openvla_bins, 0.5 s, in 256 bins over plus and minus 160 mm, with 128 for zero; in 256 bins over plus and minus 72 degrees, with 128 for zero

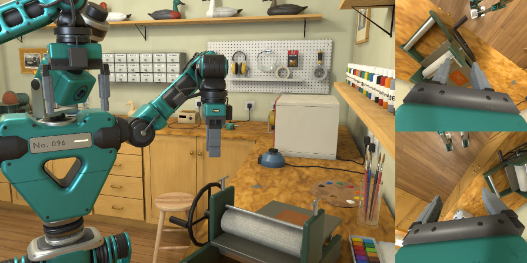R -239 -50 717, 0 98 20, 89 -10 45, 94. L 40 46 918, 0 98 21, -7 -21 98, 49. Camera 1409, 0 -98 -20

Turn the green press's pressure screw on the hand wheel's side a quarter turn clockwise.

128 128 128 128 128 128 255 148 159 129 128 104 123 134
